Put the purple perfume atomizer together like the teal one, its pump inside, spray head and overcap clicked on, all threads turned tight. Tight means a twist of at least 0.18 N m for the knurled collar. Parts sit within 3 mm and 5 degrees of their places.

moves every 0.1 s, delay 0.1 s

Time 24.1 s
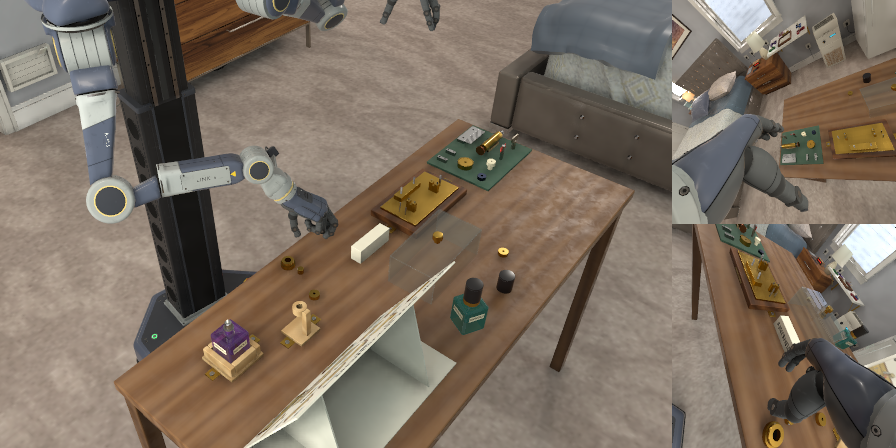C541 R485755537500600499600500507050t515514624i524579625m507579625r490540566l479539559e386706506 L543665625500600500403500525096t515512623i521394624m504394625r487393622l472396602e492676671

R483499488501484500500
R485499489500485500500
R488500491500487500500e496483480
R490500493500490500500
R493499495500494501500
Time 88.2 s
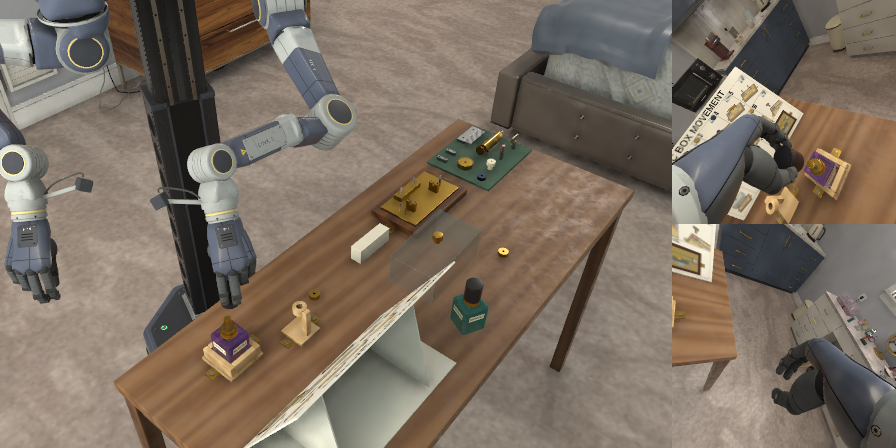C541 R368723461500600500514500401020t515529624i524564625m506564625r490541566l478539560e308628521 L449722458500600500469500595027t515475624i524433625m505433625r490457556l478458550e495682540

hold
hold
hold
Lt504469489m499515495
hold
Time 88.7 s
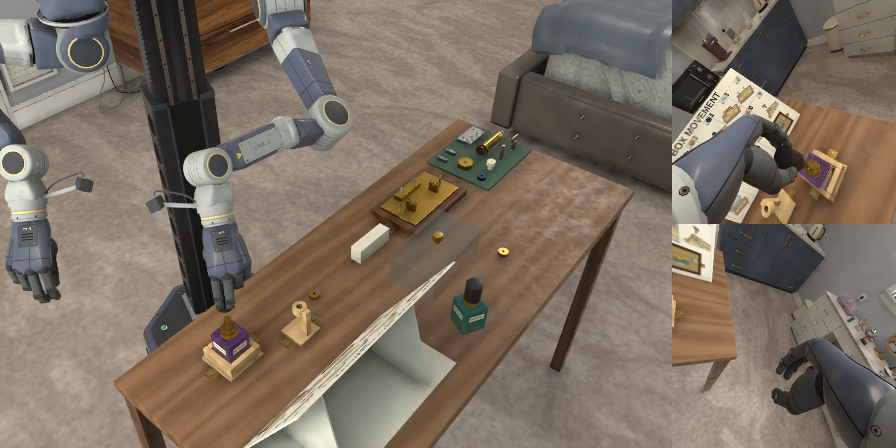C541 R368723461500600500514500401020t515529624i524564625m506564625r490541566l478539560e308628521 L448723458500600500470500595027t515475624i524433625m507432625r490457556l478458550e495682540

L501499502
hold
Lt504471490i497516495m499514495
hold
hold
L500505502
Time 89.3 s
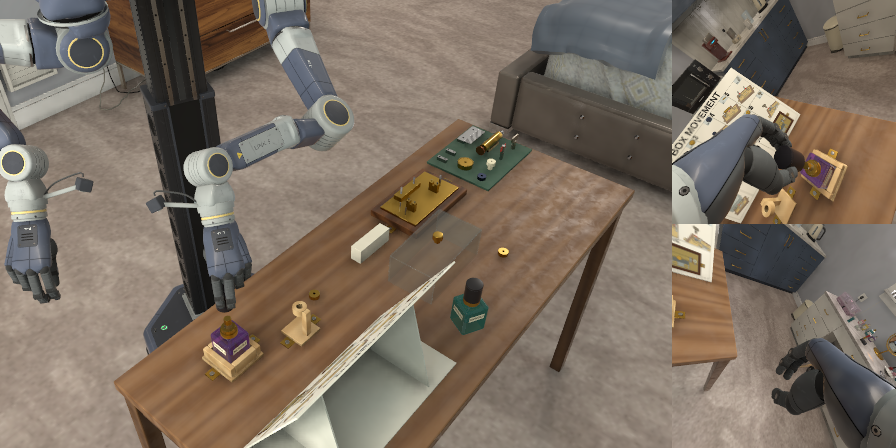C541 R368723461500600500514500401020t515529624i524564625m506564625r490541566l478539560e308628521 L448723458500600500470500595027t516475624i524433625m506433625r490457556l478458550e495682540

L500512502
L500516502
L500518502
L500520502
L500519502
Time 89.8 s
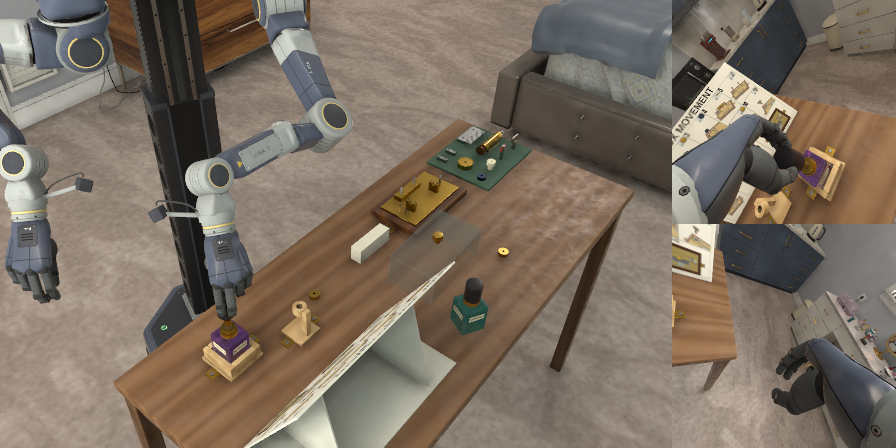C541 R368723461500600500514500401020t515529624i524564625m506564625r490541566l478539560e308628521 L448731458500600500470500595027t516475624i523433625m506433625r490457556l478458550e494686542

L500516502499503500500e501503502
L500511501499505500500
L501507501500508500500
L501505502500510500500
L501503502500510500500
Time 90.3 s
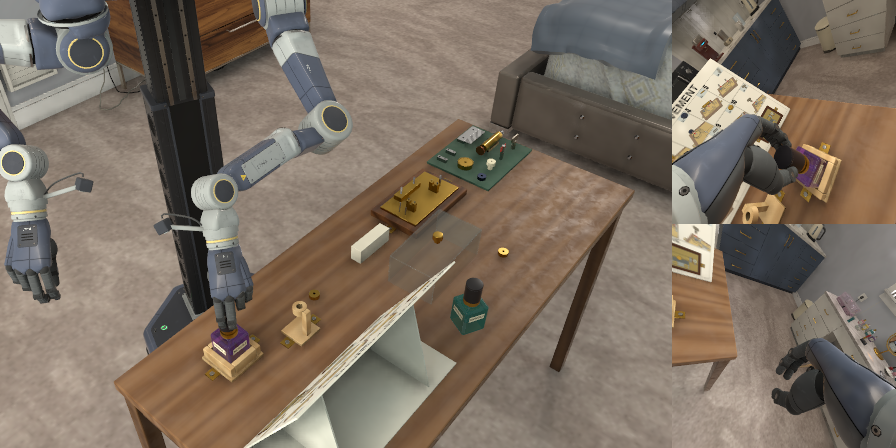C541 R368723461500600500514500401020t515529624i524564625m506564625r490541566l478539560e308628521 L448738458500600500479500598027t516475624i523433625m506433625r490457556l478458550e496687544

L500502501500509500500
L500502501500507500500
L501502502500505500500
L501500501500503501500
L500500501500502501500
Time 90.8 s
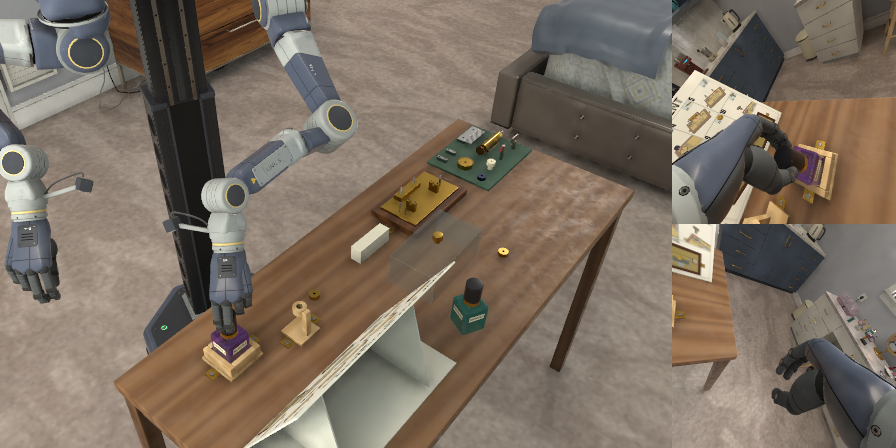C541 R368723461500600500514500401020t515529624i524564625m506564625r490541566l478539560e308628521 L448740458500600500493500600027t516475624i523433625m506433625r490457556l478458550e497688546

hold
hold
hold
L500500501
L501502502
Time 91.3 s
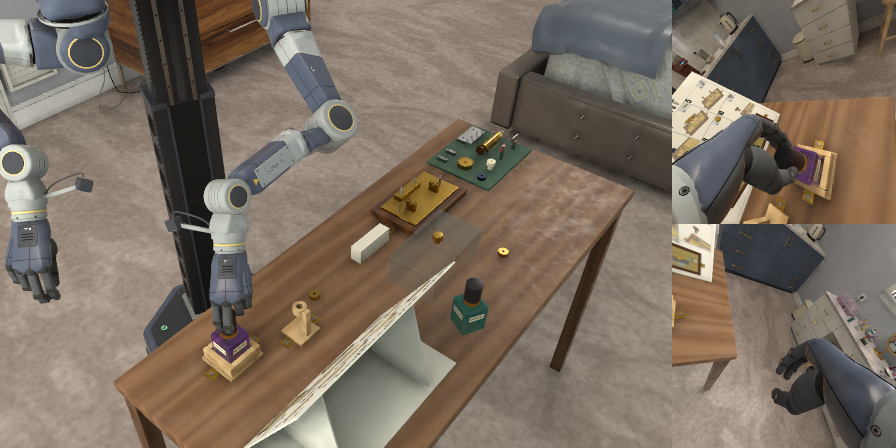C541 R368723461500600500514500401020t515529624i524564625m506564625r490541566l478539560e308628521 L448740458500600500494500600027t516475624i523433625m506433625r490457556l478458550e497688546

L501503502
L501504502
L501505502t502471489i498515495m499514494
L501506501
L501507502
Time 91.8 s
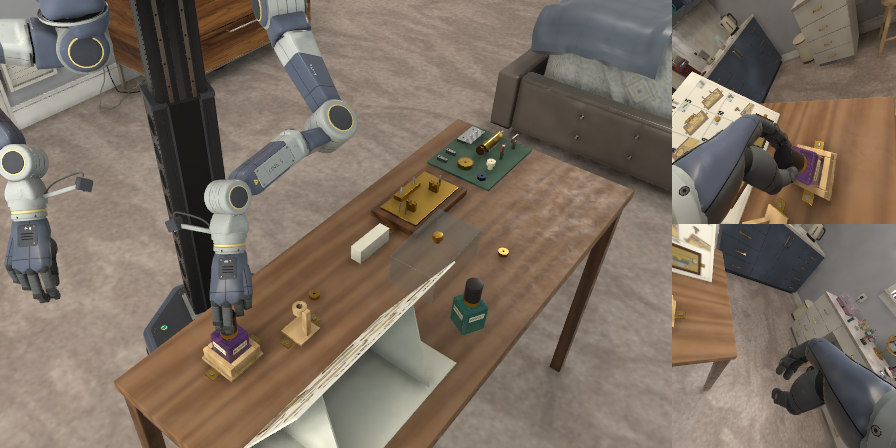C541 R368723462500600500514500401020t515529624i524564625m506564625r490541566l478539560e308628521 L448741458499600500494500600027t515475624i523433625m506433625r490457556l478458550e497688546

L501508502t503468489i498516495
Lt503467488
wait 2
L501505502t501483496i499508498m500507498
L501503502t501500500i500500501m500501500
L501502502t500502500i500499500m500499500
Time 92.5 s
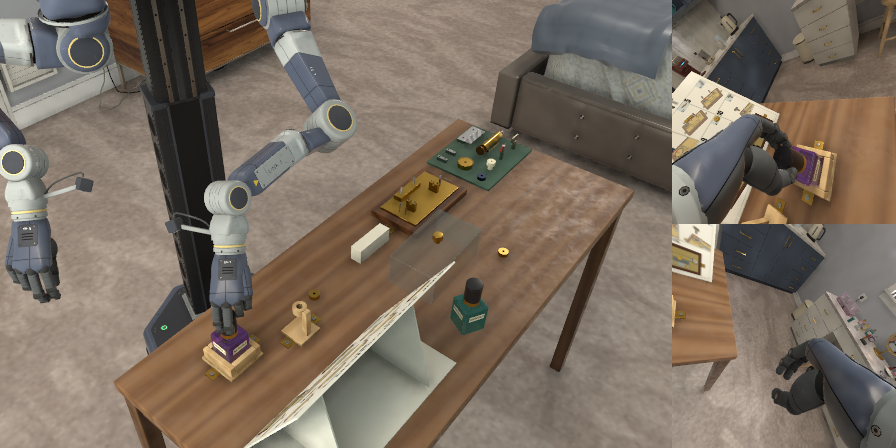C541 R368723461500600500514500401020t515529624i524564625m506564625r490541566l478539560e308628521 L448741458499600500494500600028t515477624i523433625m505433625r490457556l478458550e497688546

Lt500502500i500497500m500497500
Lt500503500i500496500m500496500
Lt500505500i500494500m500493500r500501502l500501501
Lt500504500i500495500r500504504l501502505
Lt500502500m501496500r500501505l500501504
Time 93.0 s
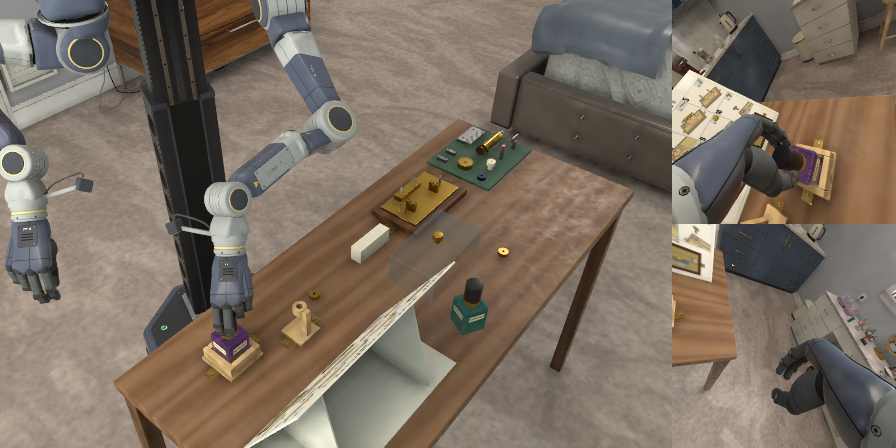C541 R368723461500600500514500401020t515529624i524564625m506564625r490541566l478539560e308628521 L448742458500600500494500600039t515481624i523428625m505427625r490457557l478459551e497688546

L500494501r500501503l501502504
L500487501i500499500r500499505l500501504
L501476502l501501504
L502466505l500500504e509489495
L502465516t500499500r500500502e514491500
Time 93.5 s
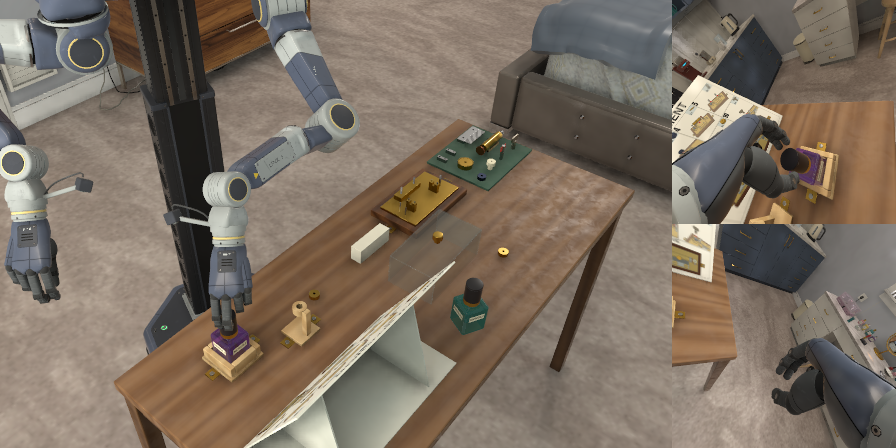C541 R368723461500600500514500401020t515529624i524564625m506564625r490541566l478539560e308628521 L448732459500600500494500600042t515482624i523425625m506425625r490459564l479461559e499686545

L504468529
L506472537r500501501
L507475540r500501501
L506478538
L505481535
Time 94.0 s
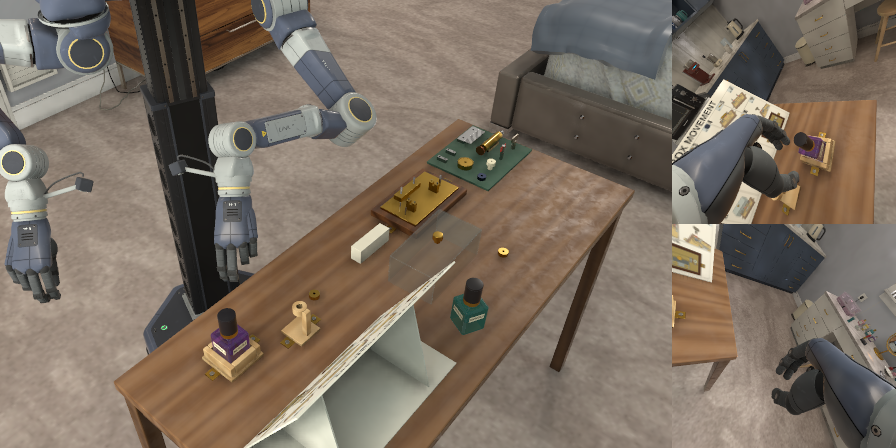C541 R368723461500600500514500401020t515529624i524564625m506564625r490541566l478539560e308628522 L451717477499600499494501600042t515482624i523425625m506425625r490460566l478461560e508687553

L504485529e510499509
L503488523
L502491516
L501495510
L501497505
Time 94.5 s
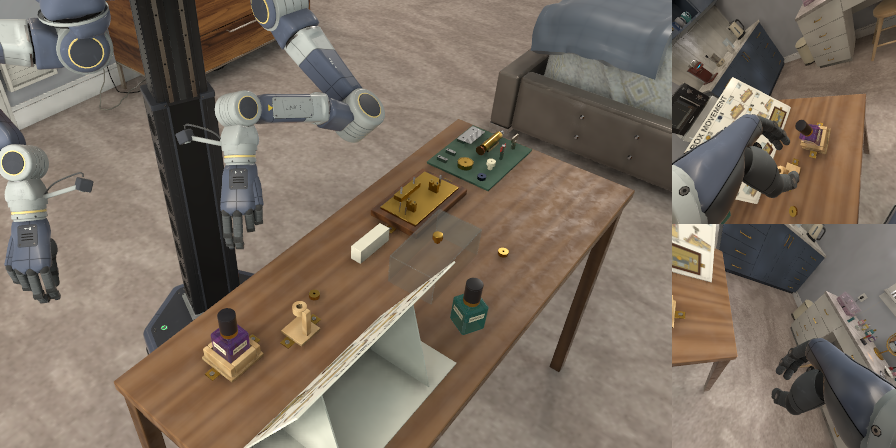C541 R368723461500600500514500401020t515529624i524564625m506564625r490541566l478539560e308628521 L452711487500600500494500600041t515482624i523425625m506425625r490460566l478461560e512687556

hold
hold
hold
hold
hold
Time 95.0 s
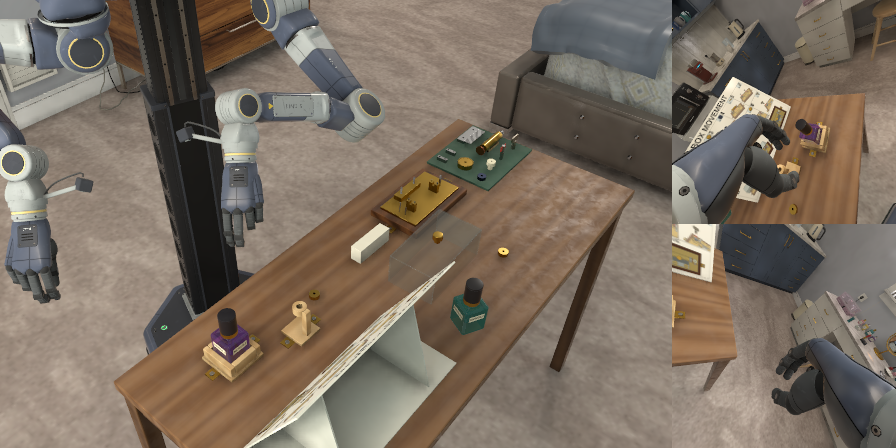C541 R368723461500600500514500401020t515529624i524564625m506564625r490541566l478539560e308628521 L452711488500600500494500600041t515482624i523425625m506425625r490460566l478461560e512687556

hold
hold
hold
hold
hold
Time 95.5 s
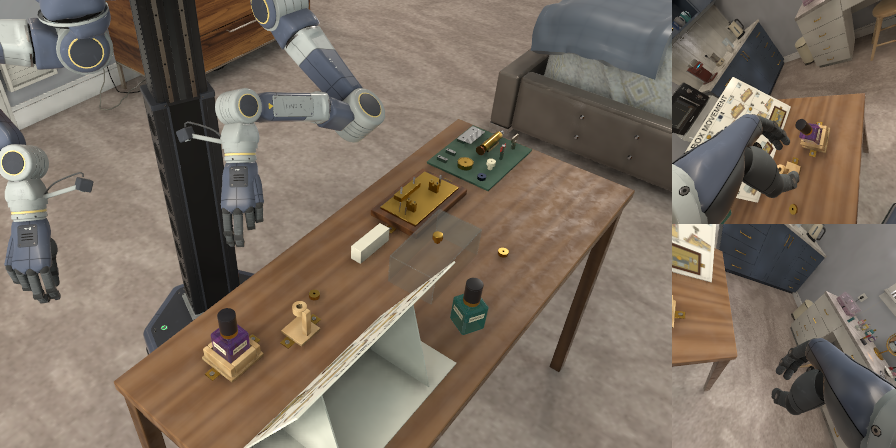C541 R368723461500600500514500401020t515529624i524564625m506564625r490541566l478539560e308628521 L452711488500600500494500600041t515482624i523425625m506425625r490460566l478461560e512687556

done
